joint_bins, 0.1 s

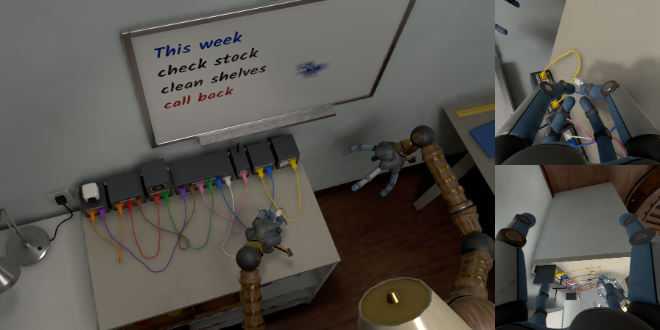R joints 60 57 -68 77 81 -91 -115, 743 -404 95, 9 49 -86, -59 73 35, 195, tips 0 -110 179, 109 0 179, 0 109 179, -109 0 179. L joints -63 1 52 118 26 -73 14, 664 0 54, 57 -55 -61, -80 -20 -56, 20, tips 0 20 179, 20 0 179, 0 -20 179, -19 0 178. Torso joints 297. Base. Camera 67 357 1755, 44 -17 -88, -29 -96 4

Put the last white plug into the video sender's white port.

128 128 128 128 128 128 128 255 128 128 128 128 128 128 128 128 128 128 128 128 129 131 128 123 128 129 126 26 128 128 128 128 128 128 128 128 128 128 128 128 128 128 128 128
